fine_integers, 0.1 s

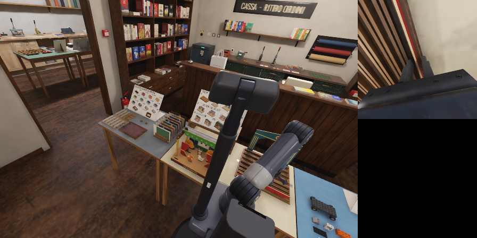R 402 -170 20, 0 1 -100, -100 3 0, 24. Base. Camera -453 137 972, 73 36 -58, 49 -87 9
40154,-17045,2048,-21829,22585,104,2385,0,0,0

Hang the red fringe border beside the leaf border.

40087,-16968,2003,-21784,22537,41,0,3,-4,1
